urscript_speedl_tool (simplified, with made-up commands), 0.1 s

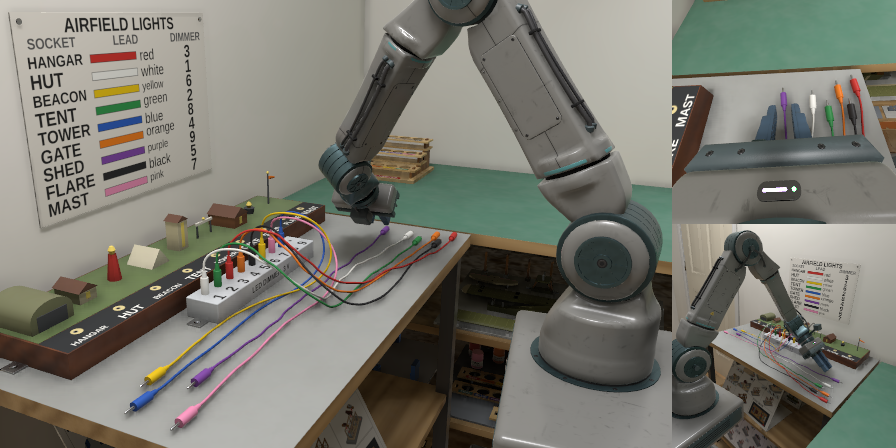R 84 379 1191, 30 61 73, 92 0 -38, 21. Base. Camera 426, 0 31 95, 100 0 0

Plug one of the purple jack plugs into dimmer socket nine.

speedl(in_tool([-0.004, -0.002, 0.105, -0.06, 0.01, 0.06]), a=5)
rq_move(207)
set_base([0.000, 0.000, 0.00])
